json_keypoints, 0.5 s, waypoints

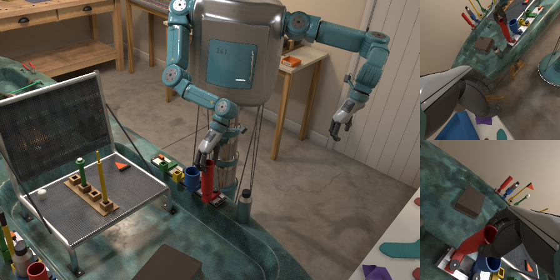R 490 7 172, 1 4 -100, 85 -53 -1, 39, tips 15 19 124, 24 72 125, 6 73 125. L 364 459 337, -24 20 -95, -73 61 31, 40, tips 15 -19 124, 24 -74 125, 6 -74 126. Base. Camera 1637 217 1066, -82 -15 -55, -22 97 6
{"right": {"points": [488.8, 2.5, 291.8, 464.7, 22.9, 172.3, 514.8, -8.1, 171.5], "thumb": [15.1, 18.9, 124.2], "index": [24.4, 72.4, 125.1], "middle": [6.5, 73.2, 125.1]}, "left": {"points": [392.6, 434.9, 450.5, 342.1, 477.2, 345.8, 385.8, 440.8, 327.2], "thumb": [15.4, -19.2, 124.4], "index": [23.5, -74.2, 125.4], "middle": [6.0, -73.8, 125.6]}, "base": [0.0, 0.0, 0.000]}

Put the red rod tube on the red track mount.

{"right": {"points": [487.5, 8.0, 282.9, 470.7, 23.4, 163.0, 508.2, 0.0, 162.9], "thumb": [15.2, 21.9, 124.2], "index": [24.4, 70.4, 125.1], "middle": [6.5, 71.1, 124.9]}, "left": {"points": [392.5, 434.5, 450.7, 342.0, 476.6, 346.0, 385.6, 440.3, 327.4], "thumb": [15.5, -19.8, 124.0], "index": [23.6, -74.2, 125.4], "middle": [6.0, -73.2, 125.1]}}
